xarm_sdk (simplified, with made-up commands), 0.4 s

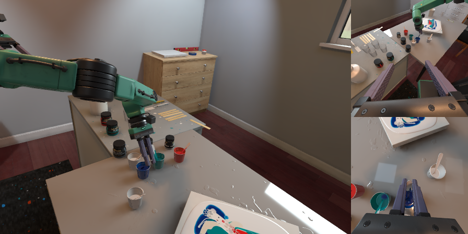R 303 -535 853, -33 -42 -85, -79 61 0, 13. L 415 19 1130, 0 -80 -60, -99 -10 13, 80. Camera -284 -712 1362, 88 14 -46, 20 -98 8
right.set_servo_cartesian([303.0, -535.1, 853.3, 179.8, -31.9, -127.8])
right.set_gripper_position(135)
left.set_servo_cartesian([415.2, 18.8, 1129.6, 167.3, -52.3, -73.8])
left.set_gripper_position(850)

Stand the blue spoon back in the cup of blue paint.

right.set_servo_cartesian([304.5, -533.3, 830.6, 180.0, -31.6, -127.7])
right.set_gripper_position(99)
left.set_servo_cartesian([414.9, 19.1, 1129.5, 167.1, -52.3, -73.7])
